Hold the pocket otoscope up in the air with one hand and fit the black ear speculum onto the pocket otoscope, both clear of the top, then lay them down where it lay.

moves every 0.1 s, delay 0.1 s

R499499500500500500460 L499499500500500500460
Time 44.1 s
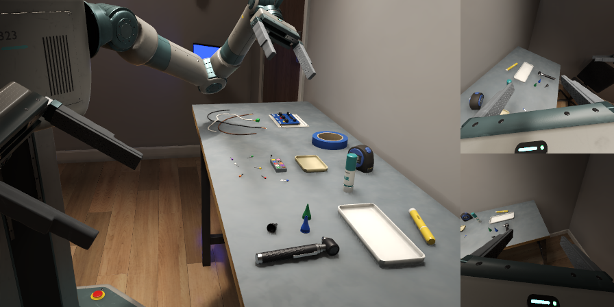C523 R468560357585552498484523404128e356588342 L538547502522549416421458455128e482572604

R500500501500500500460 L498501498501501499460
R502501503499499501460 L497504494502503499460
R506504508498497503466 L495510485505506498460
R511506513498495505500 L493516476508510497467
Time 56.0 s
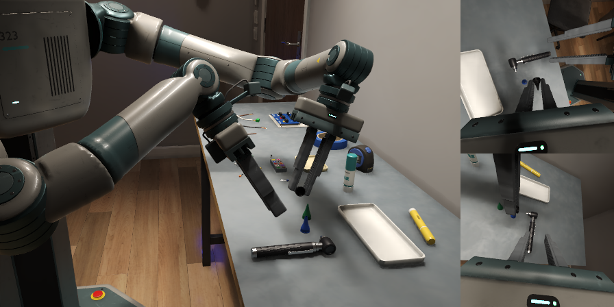C523 R522596413555582484512473405053e429568367 L534597435467592478406466501018e525557526

R506524498515499508500
R508528498516499509500
R509529499514499508500
R511529501511500506500
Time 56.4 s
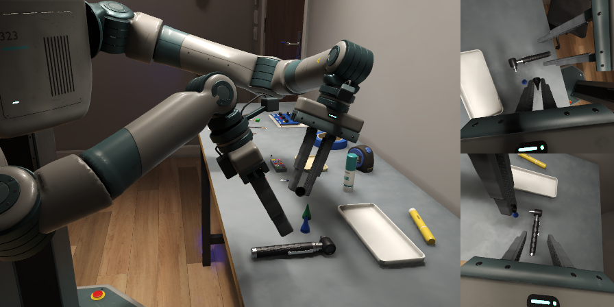C523 R525604413547588498515490402056e427571367 L534597434467592478406466500018e525557526

R511528502507500503500
R510526502504500501500
R509521501502500500500
R506515501501500500500
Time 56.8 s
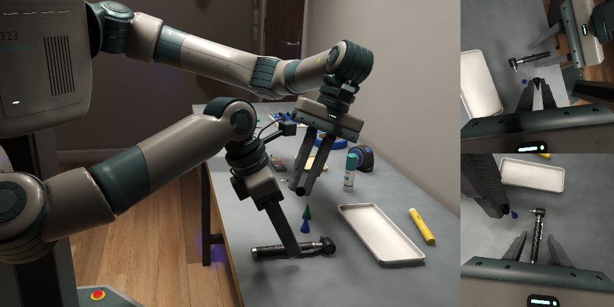C523 R529614413543590506515499401056e428575370 L534597435467592478406466500018e525557526

R503509501
hold
hold
hold
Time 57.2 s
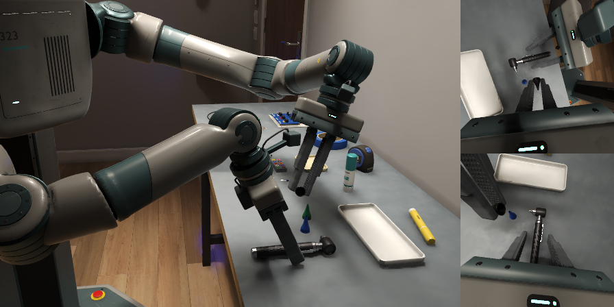C523 R530617414543590507515500401056e428576372 L534597435467592478406466501018e525557526

R499498500500500500460
R499498500500500500460
R499498500500500500460
R499499500500500500478
hold
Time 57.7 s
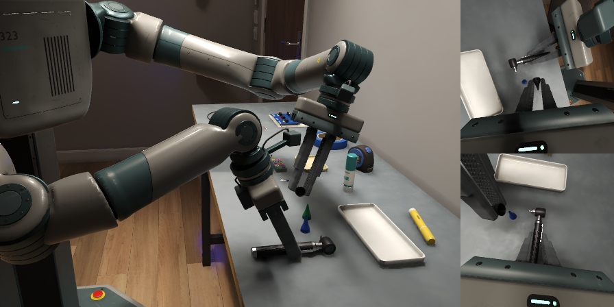C523 R531617414542590507515500401022e428576372 L534597434467592478406466501018e525557526

hold
R499493499
R498486499498500499500
R497472499496500497500
R494462500493500495500 L498499501
R487456500489501493500
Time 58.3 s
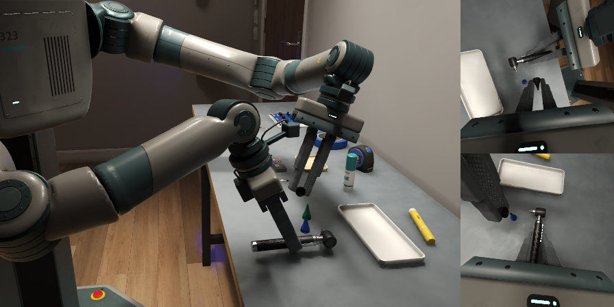C523 R530612413544590504515497401022e429574371 L534597434466592478406466501018e525557526

R481457501485501492500
R477463501483501491500
R476468501483501491500 L499498499
R480477500486501493500e501484491 L499497494
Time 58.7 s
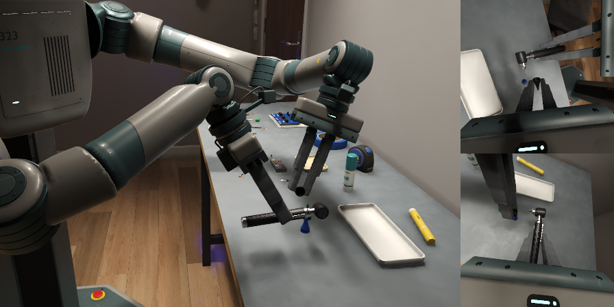C523 R525598414553584489513479403022e429569368 L534597435466592478406466500018e525558526

R485484500490501495500e502483492 L500495488
Re502486494 L500494486501499500500
R495496500 L500495488
L499496492
